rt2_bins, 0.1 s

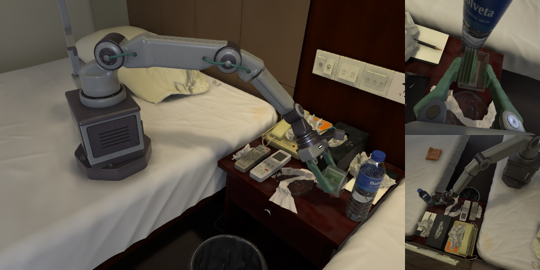R 483 -446 587, 18 -67 -72, -96 -27 0, 41. Camera -144 -828 1181, 41 72 -56, 87 -49 0

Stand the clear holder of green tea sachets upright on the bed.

0 128 129 134 128 128 128 162
